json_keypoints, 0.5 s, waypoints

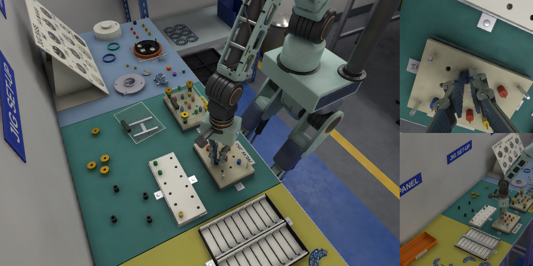R 439 139 56, 0 0 -100, 58 -82 0, 11. Base. Camera 725 527 756, -32 -56 -77, -87 49 0
{"arm": {"points": [438.4, 138.6, 176.3, 429.7, 151.7, 56.3, 447.8, 126.0, 56.3]}, "base": [0.0, 0.0, 0.000]}

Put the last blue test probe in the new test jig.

{"arm": {"points": [438.2, 137.6, 173.2, 432.5, 146.1, 53.3, 444.0, 129.7, 53.2]}, "base": [0.0, 0.3, 0.000]}
